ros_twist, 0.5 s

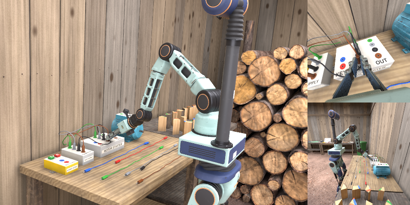R 628 -51 95, 80 -3 -60, -5 -100 -1, 13. Base. Camera -438 1335 646, 49 -85 -19, -86 -51 6

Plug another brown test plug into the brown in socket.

twist: {linear: {x: 0.000, y: 0.000, z: 0.033}, angular: {x: 0.00, y: 0.00, z: 0.01}}
gripper: {position: 0.023}
cmd_vel: {linear: {x: 0.000, y: 0.000}, angular: {z: 0.000}}
